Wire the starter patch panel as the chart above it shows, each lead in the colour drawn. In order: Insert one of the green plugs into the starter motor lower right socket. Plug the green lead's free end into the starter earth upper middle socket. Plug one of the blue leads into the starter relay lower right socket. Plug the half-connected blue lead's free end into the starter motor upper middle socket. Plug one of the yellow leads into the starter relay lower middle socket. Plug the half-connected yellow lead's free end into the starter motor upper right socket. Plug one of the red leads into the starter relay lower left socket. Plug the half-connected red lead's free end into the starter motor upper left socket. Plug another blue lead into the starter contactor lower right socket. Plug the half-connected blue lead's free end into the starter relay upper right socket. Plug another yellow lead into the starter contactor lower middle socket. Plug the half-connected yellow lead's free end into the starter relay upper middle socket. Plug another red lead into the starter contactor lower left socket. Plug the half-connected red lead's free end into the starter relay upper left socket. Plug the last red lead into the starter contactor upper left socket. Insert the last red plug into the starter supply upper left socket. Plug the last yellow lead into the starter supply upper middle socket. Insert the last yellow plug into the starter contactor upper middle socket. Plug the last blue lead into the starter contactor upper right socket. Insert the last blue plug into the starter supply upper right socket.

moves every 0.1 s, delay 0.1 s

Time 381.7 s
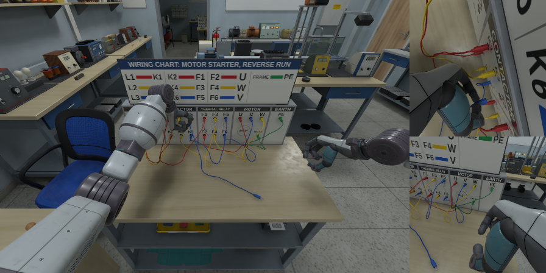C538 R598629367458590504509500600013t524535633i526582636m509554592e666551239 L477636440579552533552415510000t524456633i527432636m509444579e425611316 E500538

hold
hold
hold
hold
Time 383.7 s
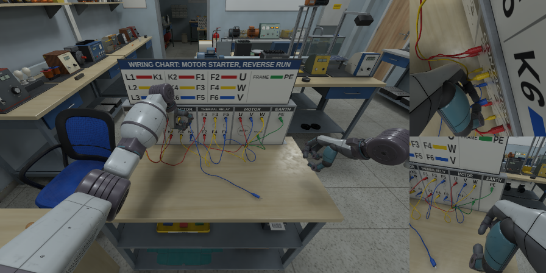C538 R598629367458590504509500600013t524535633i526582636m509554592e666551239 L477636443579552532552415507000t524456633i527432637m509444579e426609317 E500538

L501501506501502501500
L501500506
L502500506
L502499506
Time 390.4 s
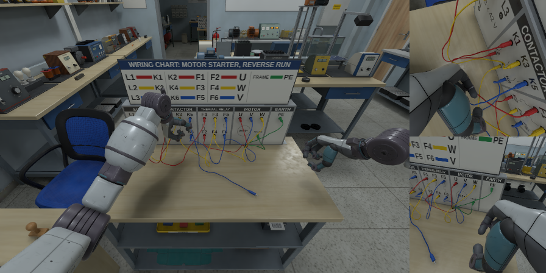C538 R598629367457590504509500600013t524535633i526582636m509554592e666551239 L476634413577560524563424487012t524465633i526418635m509446593e409627300 E500538

L530510470504533513500
L533514475505533512500
L536515479506533511500
L537516482508532510500
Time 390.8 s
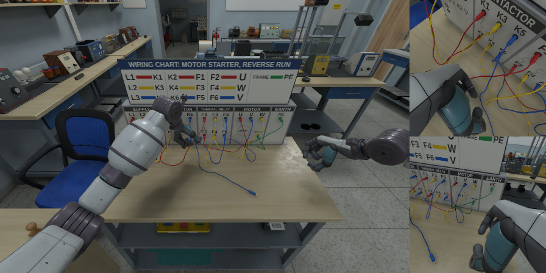C538 R598629367457590504509500600013t524535633i526582636m509554592e666551239 L488639399568573493562438452012t524465633i526418635m509446593e408625301 E500538

L538517482509532509500
L538517483510532508500e503497505
L538516483512531507500e503497504
L538516483513531505500e503500501
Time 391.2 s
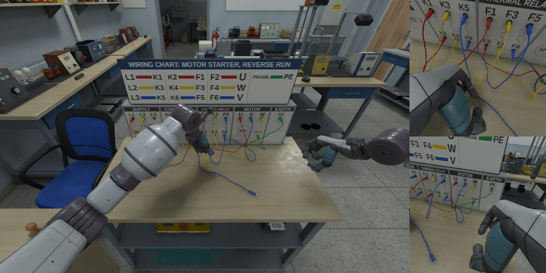C538 R598629367458590504509500600013t524535633i526582636m509554592e666551239 L504647391550583476538454420012t524465633i526418635m509446593e410623303 E500538

L539516482513531504500e504502500
L539517481513531502500
L539517482513531501500
L539516482513531499500
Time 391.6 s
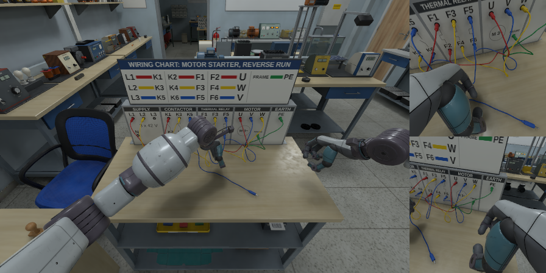C538 R598629367458590504509500600013t524535633i526582636m509554592e666551239 L517653384534590473505470405012t524465633i526418635m509446593e411624303 E500538

L540517481513530497500
L541521480513529496500
L541525480512527495500e508508495
L536533482509521495500
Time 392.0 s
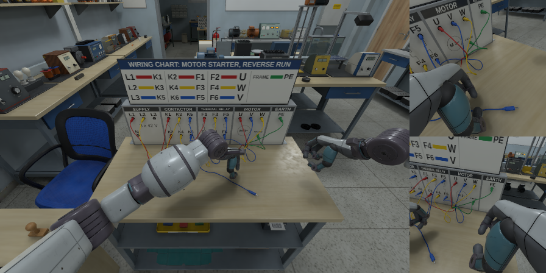C538 R598629367458590504509500600013t524535633i526582636m509554592e666551239 L536663375524595479457490410012t524465633i526418635m509446593e416627302 E500538

L529539485506514496500
L519537489502507497500
L509527495
L502515499500500498500
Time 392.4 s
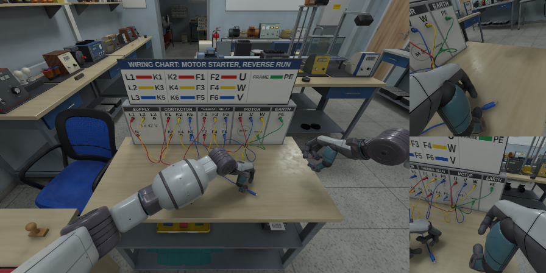C538 R597629367457590504509500600013t524535633i526582636m509554592e666551239 L546677370524595481441498419012t524465633i526418635m509446593e420632299 E500538

hold
hold
R500500500
L501501499
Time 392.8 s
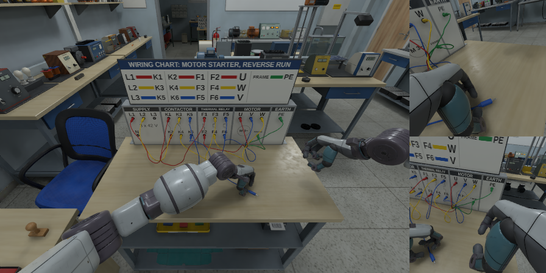C538 R598629367457590504509500600013t524535633i526582636m509554592e666551239 L546680370525595481441499419012t524465633i526418635m509446593e420633298 E500538

L505502499500499500500
L508505498
L509509498500498500500
L507511498
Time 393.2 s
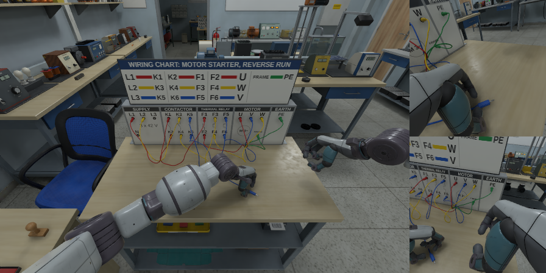C538 R598629367458590504509500600013t524535633i526582636m509554592e666551239 L549681369525595481442499419012t524465633i526418635m509446593e422633298 E500538

L503510499
L500508500500499500500
hold
hold
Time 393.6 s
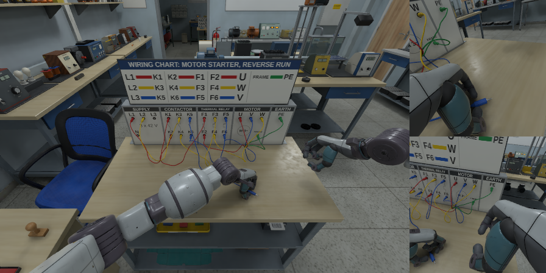C538 R598629367457590504509500600013t524535633i526582636m509554592e666551239 L550685369526595481443499418012t524465633i526418635m509446593e424635296 E500538

hold
hold
L500502500
L500503500
L500500500
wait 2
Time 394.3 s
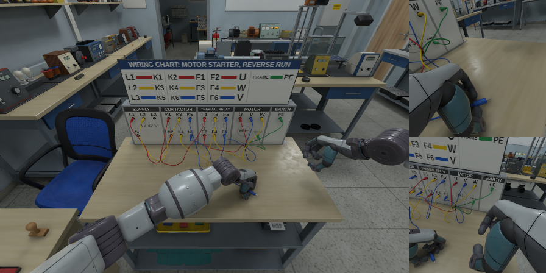C538 R598629367457590504509500600013t524535633i526582636m509554592e666551239 L550685369525595481443499418012t524465633i526418635m509446593e424635296 E500538

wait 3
L500501500
hold
Lt500501500
hold
hold
L500501500t500498500i500503500
Lt500496500i501505500
hold
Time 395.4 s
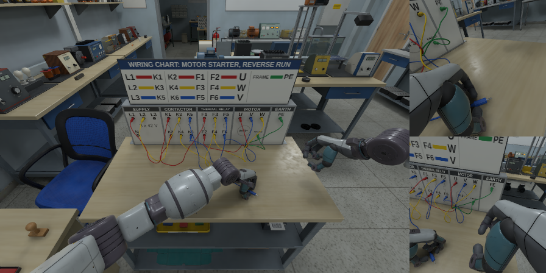C538 R598629367457590504509500600013t524535633i526582636m509554592e666551239 L550685369525595481443499418011t524464633i526420635m509446593e424635296 E500538

Li501505500
Li500505500
hold
Lt499498500i500505500
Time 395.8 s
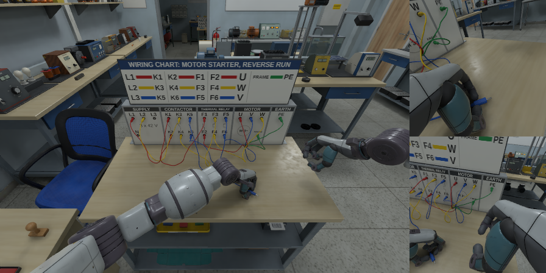C538 R598629367457590504509500600013t524535633i526582636m509554592e666551239 L550685369525595481443499418005t524461633i527425635m509446593e424635296 E500538

Lt500497501i501505501
Lt500496501
Lt500501500i500500499
Lt501495497i501505496m500500498
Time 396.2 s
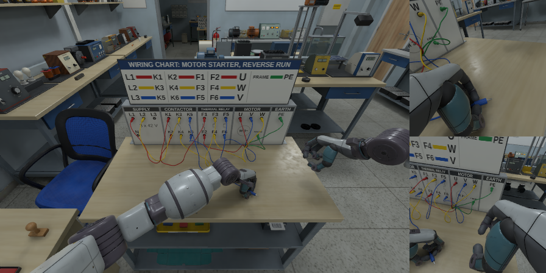C538 R598629367457590504509500600013t524535633i526582636m509554592e666551239 L550685369526595481443499418001t524459633i527430636m509446593e424635296 E500538

Lt501489494i502511492m500501496
Lt502484492i503515491
Li503513493m500500496
Lt502484494i503514493m500500496
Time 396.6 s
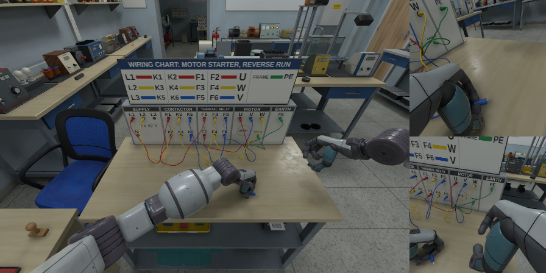C538 R598629367457590504509500600013t524535633i526582636m509554592e666551239 L550686369525595481443499418000t524457632i528431634m509446589e424635296 E500538

Lt502488496i500511495m500500496
Lt502492497i496507497m500500496
Lt502493497i500507496m500500496
Lt502491496i501509495m500500496
